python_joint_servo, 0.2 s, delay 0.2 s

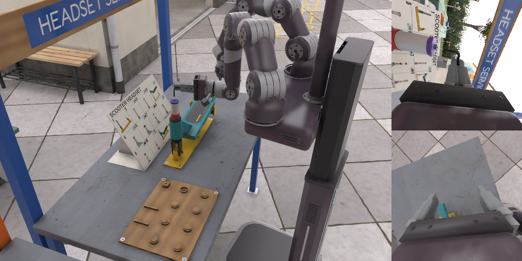R joints 10 35 46 75 -66 35 -41, 451 -376 211, 2 -54 -84, -100 -2 0, 94. L joints -44 37 47 96 64 -90 -89, 482 61 354, 94 34 0, -1 1 100, 5. Torso joints 840. Base. Camera -263 1145 1008, 43 -71 -55, -86 -51 -1
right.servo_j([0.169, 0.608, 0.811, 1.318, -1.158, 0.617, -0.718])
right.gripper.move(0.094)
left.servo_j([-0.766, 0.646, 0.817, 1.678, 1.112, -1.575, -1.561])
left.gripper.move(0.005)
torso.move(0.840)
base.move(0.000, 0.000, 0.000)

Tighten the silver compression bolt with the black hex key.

left.servo_j([-0.758, 0.650, 0.822, 1.678, 1.104, -1.580, -1.553])
left.gripper.move(0.000)
